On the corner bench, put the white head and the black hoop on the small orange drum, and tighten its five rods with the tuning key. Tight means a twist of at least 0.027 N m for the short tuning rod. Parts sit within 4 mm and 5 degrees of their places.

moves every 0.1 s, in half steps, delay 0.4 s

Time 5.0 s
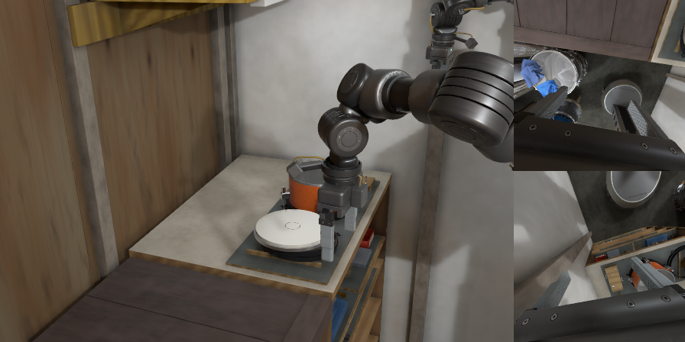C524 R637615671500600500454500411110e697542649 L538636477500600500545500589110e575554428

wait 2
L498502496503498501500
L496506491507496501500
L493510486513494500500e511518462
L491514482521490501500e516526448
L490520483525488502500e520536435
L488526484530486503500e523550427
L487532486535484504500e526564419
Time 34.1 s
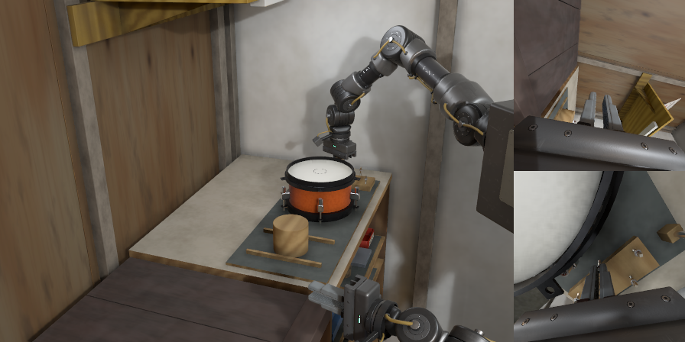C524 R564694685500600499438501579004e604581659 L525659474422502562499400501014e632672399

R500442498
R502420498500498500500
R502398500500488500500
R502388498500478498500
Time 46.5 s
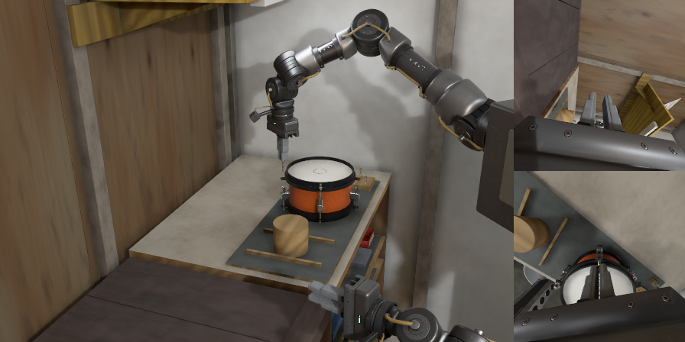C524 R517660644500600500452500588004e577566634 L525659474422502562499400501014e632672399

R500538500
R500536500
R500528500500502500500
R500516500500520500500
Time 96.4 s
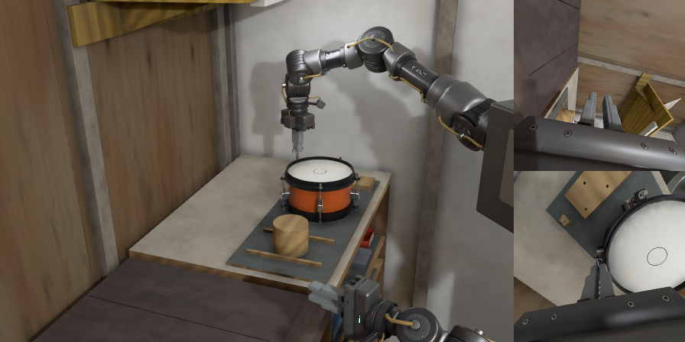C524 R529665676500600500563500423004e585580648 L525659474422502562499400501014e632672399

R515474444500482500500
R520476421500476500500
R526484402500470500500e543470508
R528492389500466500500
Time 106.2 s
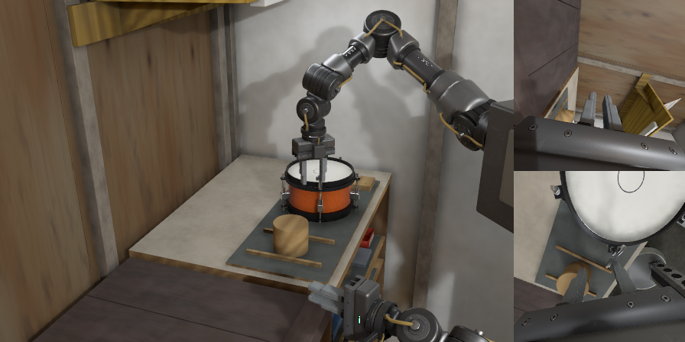C524 R536666614500600501594500533046e584568642 L525659474422502562499400501014e632672399

R497498541
R512500531
R538500513502500500490
R555498485e537492519
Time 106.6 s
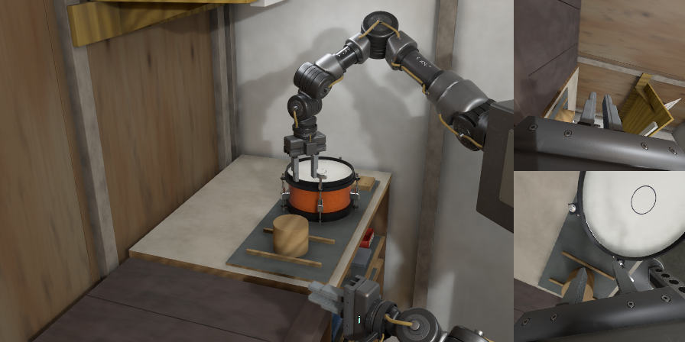C524 R532666622500600500593500538046e584569642 L525659474422502562498400501014e632672399

R557496460500500500484e528490511
R539496461e515492504
R517498476500500500470e504498501
Re498498498
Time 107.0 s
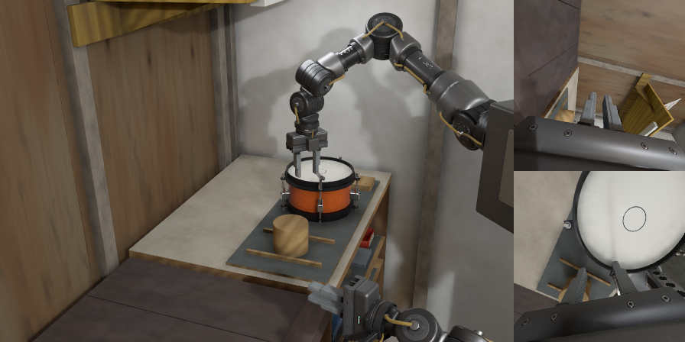C524 R535666628500600500592500538046e589570646 L524659474422502562498400501014e632672399

hold
hold
R500500500500506500500
R500500500500536500500
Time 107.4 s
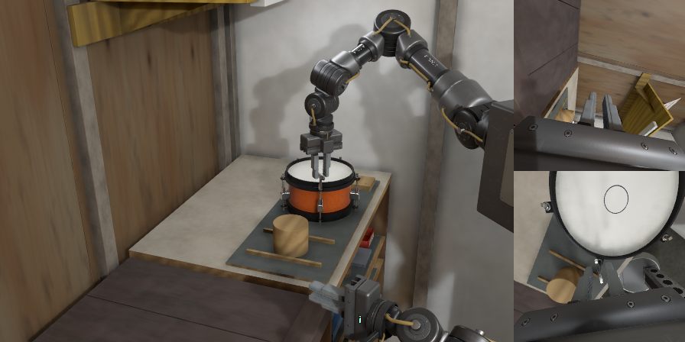C524 R543665622500600500592500538016e593569648 L525659474422502562499400501014e632672399

R500500500500566500500
R500500500500566500500
R500500500500546500500
R500500500500524500500
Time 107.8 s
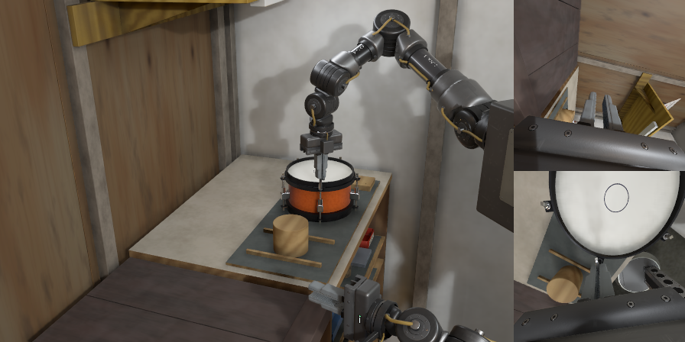C524 R543665622500600500593500537004e593569648 L525659474422502562499400501014e632672399

hold
hold
R500500500500510500500
R500500500500518500500
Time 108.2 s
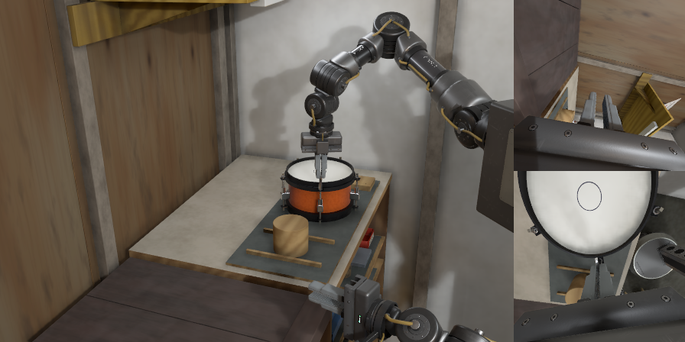C524 R543665622500600500600500498004e593571649 L525659474422502562499400501014e632672399

R500500500500516500500
hold
hold
R500500500500486500500
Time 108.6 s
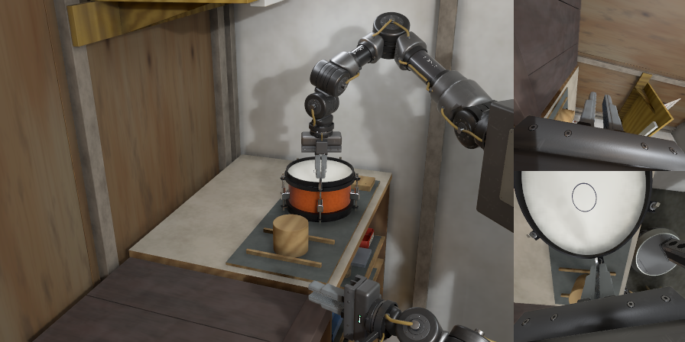C524 R543665622500600500600500493004e593571649 L525659474422502562499400501014e632672399

R500500500500472500500
R500500500500476500500
hold
hold
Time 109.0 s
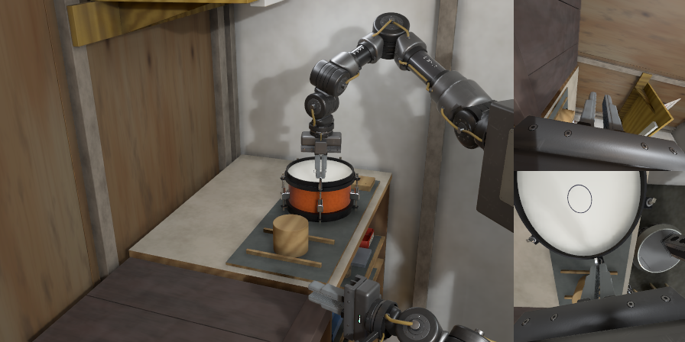C524 R543665622500600500599500488004e593571649 L525659474422502562499400501014e632672399

hold
R500492500500498500500
R500484500500496500500
R500474500
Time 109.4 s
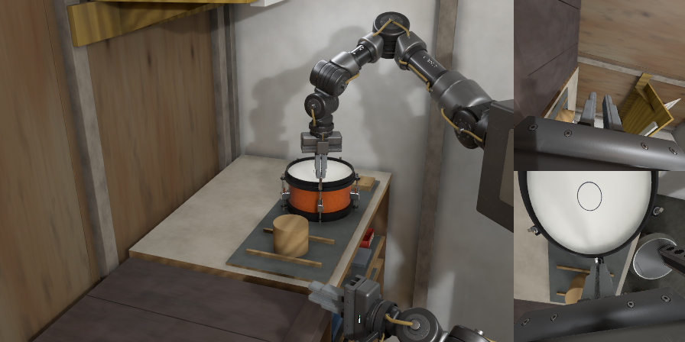C524 R543665622500600500600500502004e592570649 L525659474422502562499400501014e632672399

R500470500
R500478500
R500490500
hold
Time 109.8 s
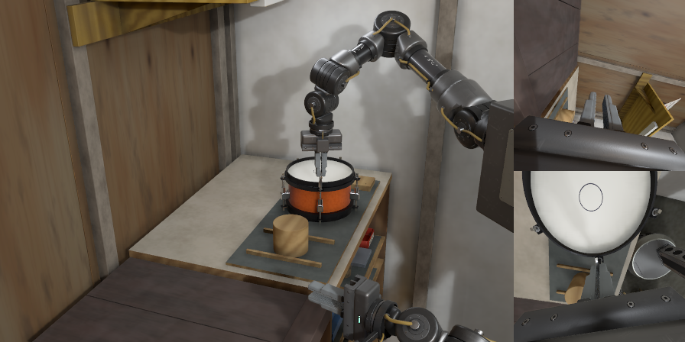C524 R543663622500600500600500503004e593570648 L525659474422502562499400501014e632672399

hold
hold
R502492500
R502486502500498500500
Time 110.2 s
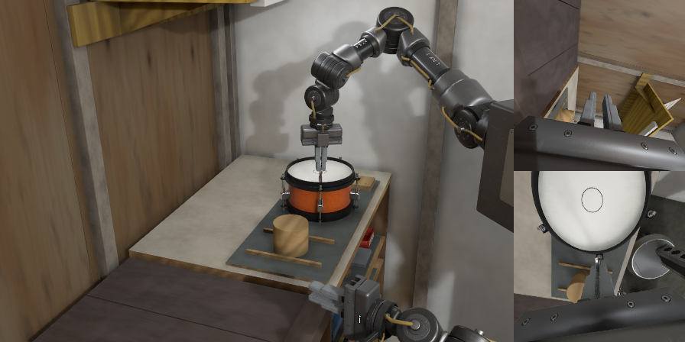C524 R543660622500600500600500504004e594567648 L525659474422502562499400501014e632672399

R506482513500494500500
R514484532500488500500
R524484559500480500500
R533486580500474500500
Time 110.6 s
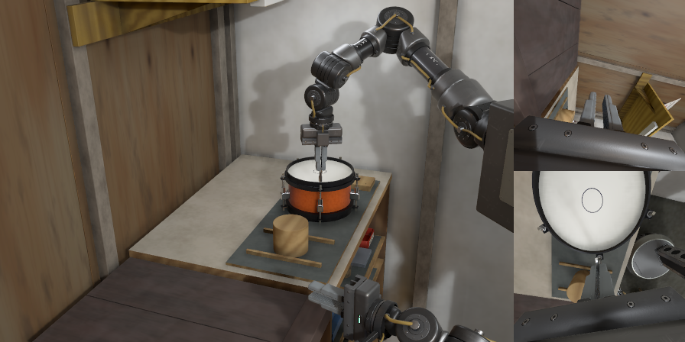C524 R543659622500600500600500504004e594567648 L525659474422502562499400501014e632672399

R539490598502468500500
R542496605502464500500
R542498607502462500500
R542498607502462500500
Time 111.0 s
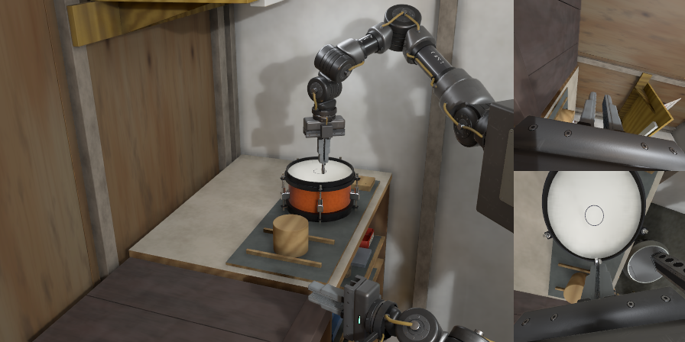C524 R546656630500600500599500514004e600566650 L525659474422502562499400501014e632672399

R544500605502464500500
R541500602502468500500
R533504582500474500500
R524506563502482500500
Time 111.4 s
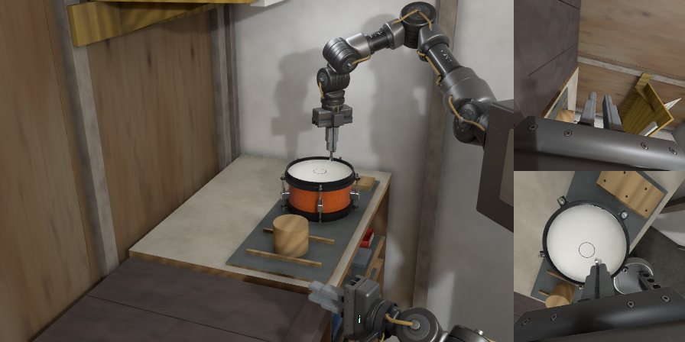C524 R554655651500600500592500538004e612565654 L525659474422502562499400501014e632672399

R515508536
R506508517
R502504504500500500500
R500502500
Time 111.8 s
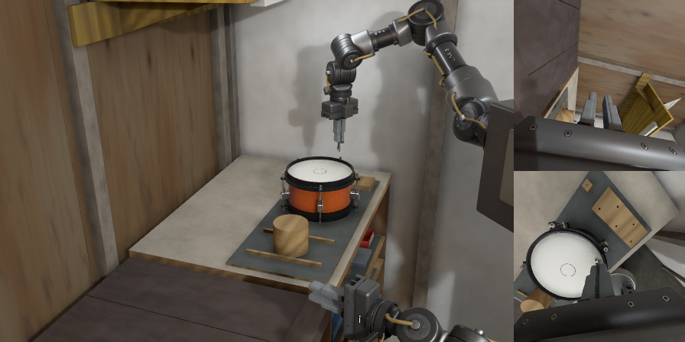C524 R562655670500600500582501557004e619563654 L525659474422502562499400501014e632672399

hold
hold
hold
R502514498
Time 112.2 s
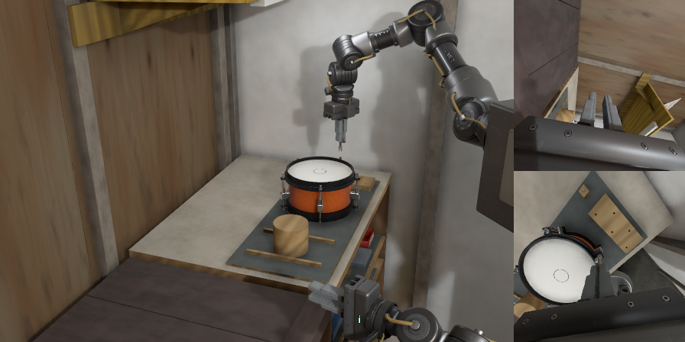C524 R564657674500600500581500558004e620564655 L525659474422502562499400501014e632672399

R502526498
R502526500
R502518502
R502512500
R500510498
R500510498
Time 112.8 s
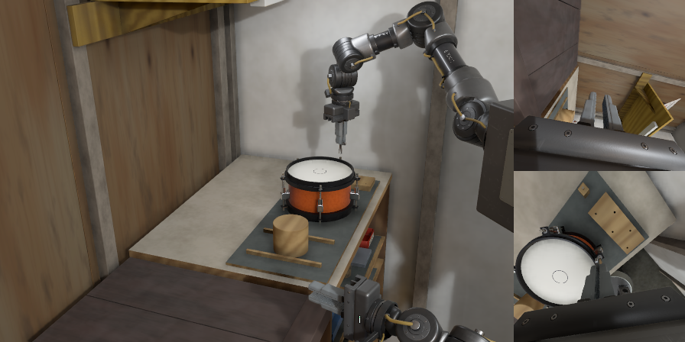C524 R564660673500600500581500558004e619566656 L525659474422502562499400501014e632672399

hold
R500510500498500498500
hold
hold
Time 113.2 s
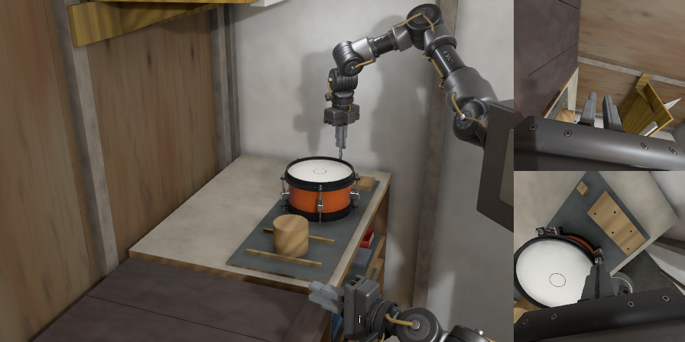C524 R564662674499600501581500558004e619567656 L525659474422502562499400501014e632672399

R500496498
R500486498
hold
R500496500
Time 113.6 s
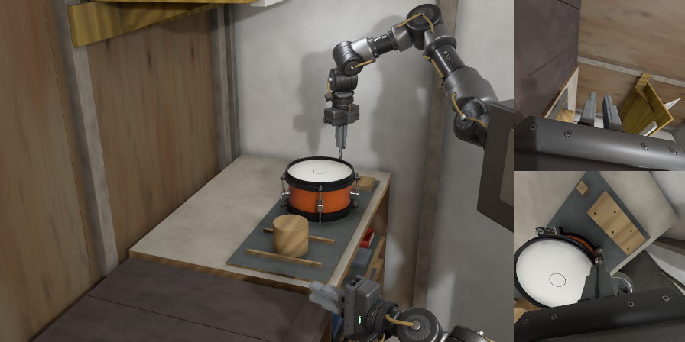C524 R564662674500600500581500558004e619567656 L525659474422502562499400501014e632672399

R502506500
R500510500
R500512500
R500512500
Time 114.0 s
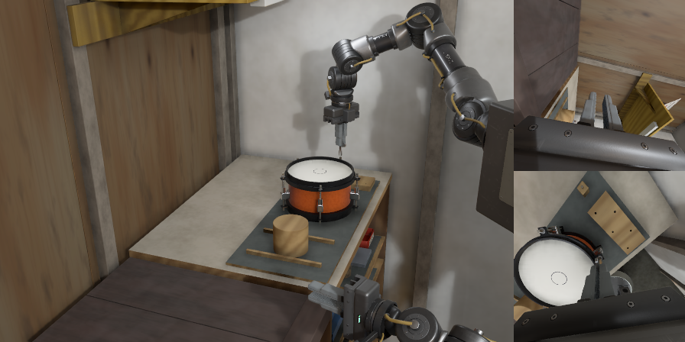C524 R564660673500600500581500558004e619566656 L525659474422502562498400501014e632672399

hold
hold
hold
R500504500
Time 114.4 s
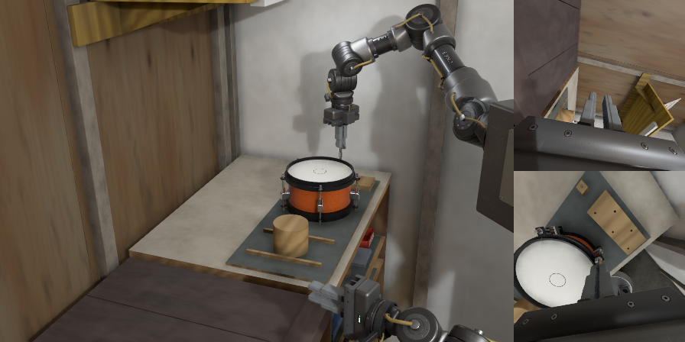C524 R564662673500600500581500558004e619567656 L525659474422502562499400501014e632672399

R500508500500500500540
R500508500500500500540
R500502500500500500540
R502500500500500500536
hold
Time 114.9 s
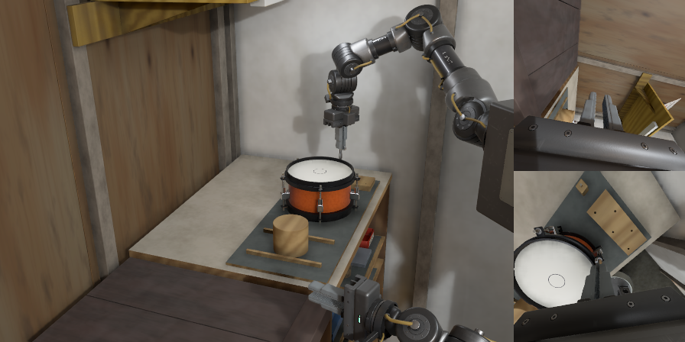C524 R564663673500600500581500558004e619568657 L525659474422502562499400501014e632672399

hold
R499500496
R499502474500498500500
R494504452500496500500
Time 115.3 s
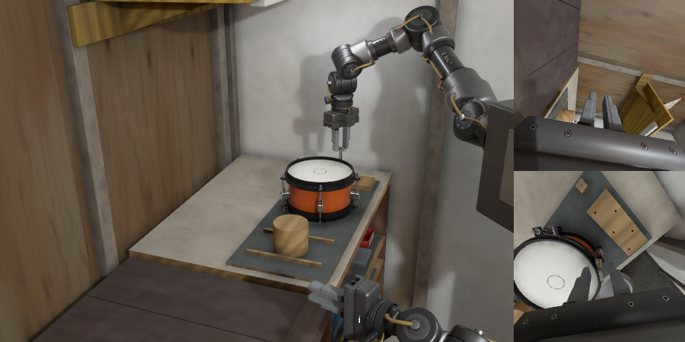C524 R564664673500600500581500558039e619568657 L525659474422502562499400501014e632672399

R481502450500494500500
R467502462500492500500
R456502486500492500500
R453502508500492500500
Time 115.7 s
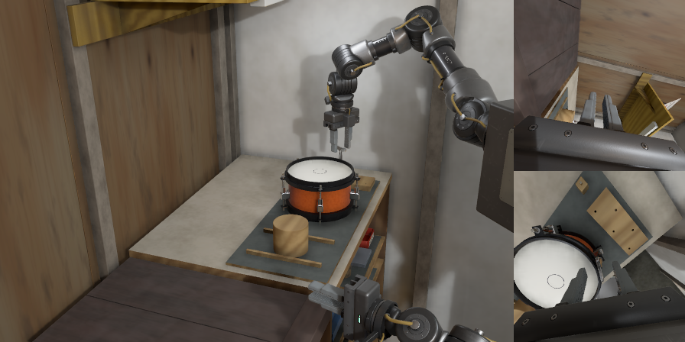C524 R564665672500600500581500559046e619568657 L525659474422502562499400501014e632672399

R466500533500494500500
R486500544500492500500
R512500545500492502500
R535500534500492502500
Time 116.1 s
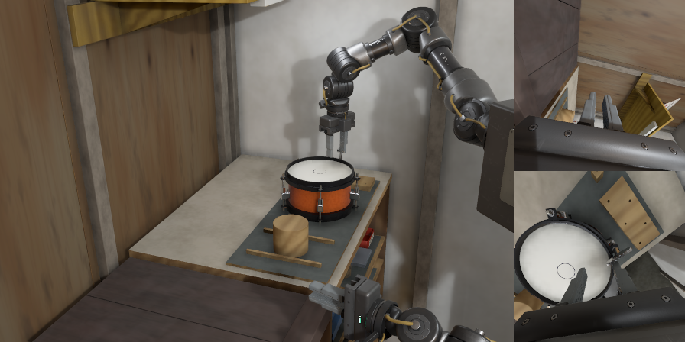C524 R558665664500600500578500563046e614569657 L525659474422502562499400501014e632672399

R548498514500494500500
R549498492500494500500
R538500467500494500500
R520500453500494500500
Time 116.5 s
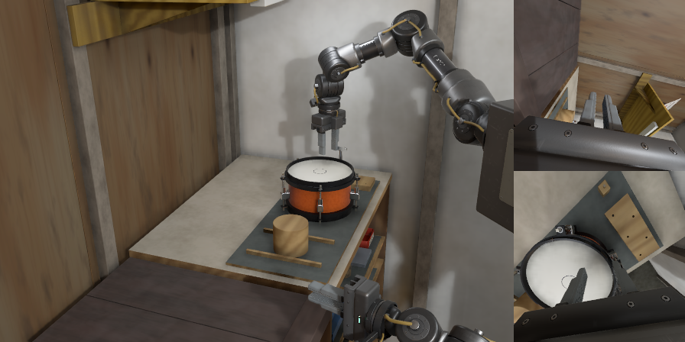C524 R554665672500600500575500567046e610571656 L525659474422502562498400501014e632672399

R494500452500492500500
R471500461500492500500
R455502480500492500500
R452500504500494498500
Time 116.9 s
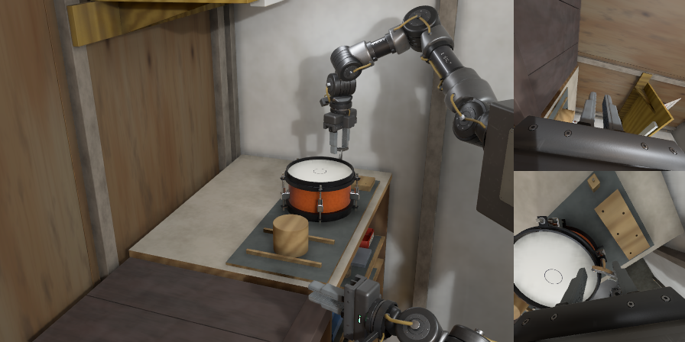C524 R563665671500600500572500570046e618568657 L525659474422502562499400501014e632672399

R465500527500494498500
R481500543500494500500
R508500545500492502500
R529500539500492502500
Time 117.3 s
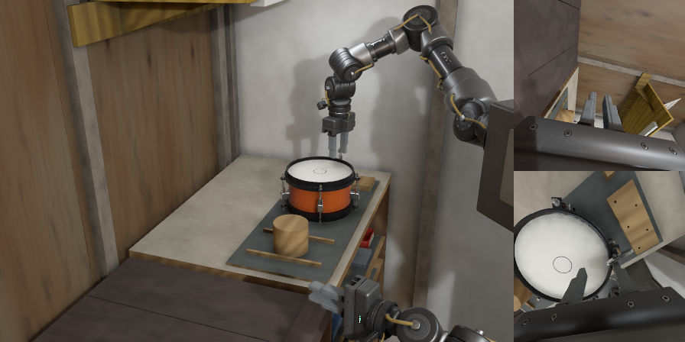C524 R559665663500600500568500574046e615568656 L525659474422502562499400501014e632672399

R547498518500492500500
R552500495500494500500
R541498473500494500500
R524500454500494500500
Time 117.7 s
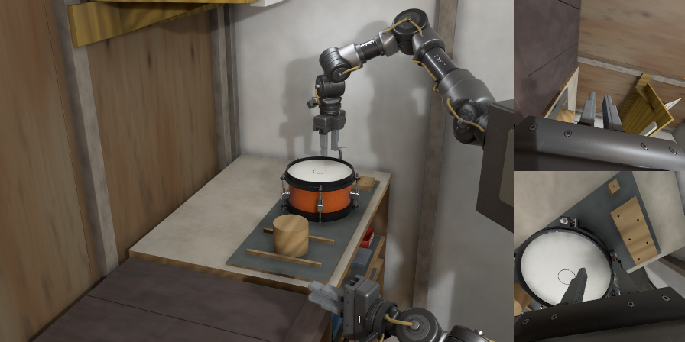C524 R555665670500600500564500577046e610570656 L525659474422502562498400501014e632672399

R498500452500492500500
R476500457500492500500
R459500477500492500500
R453502498500494498500
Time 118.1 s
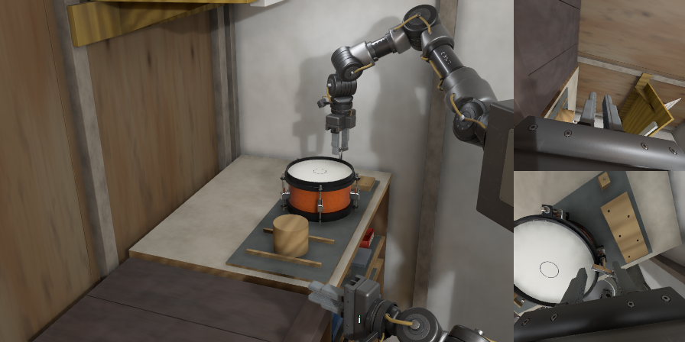C524 R564665671500600500560500580046e618567656 L525659474422502562499400501014e632672399

R461502523500494500500
R477500541500492500500
R502498548500492500500
R526498543500494500500
